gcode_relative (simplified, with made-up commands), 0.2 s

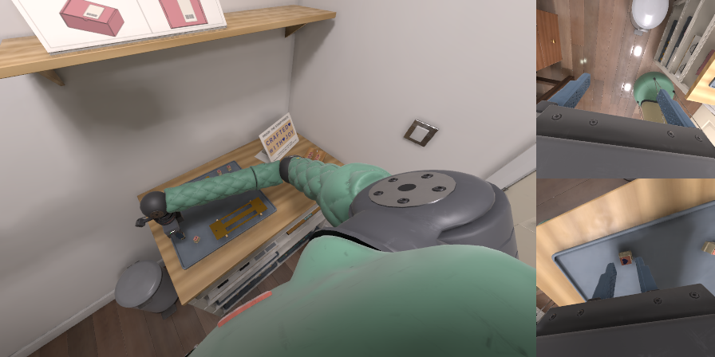R 604 37 55, 0 0 -100, 99 -11 0, 33. L 522 507 284, 0 0 -100, 0 -100 0, 110. Base. Head -38 49. Camera 121 -43 783, 50 -41 -76, -62 -78 1

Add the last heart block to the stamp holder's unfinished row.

T1 G91 G1 X0.8 Y0.7 Z-16.2 A0.4 B-0.2 C0.0 S27.8
